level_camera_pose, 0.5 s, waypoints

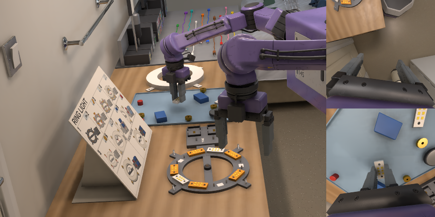R -35 816 1878, 0 100 1, 83 1 -56, 23. L 113 587 1054, 0 100 0, 88 0 -48, 94. Base. Camera 868, -5 41 91, 99 12 0
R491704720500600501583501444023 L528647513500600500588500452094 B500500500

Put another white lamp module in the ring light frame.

R490704668500600500581500442017
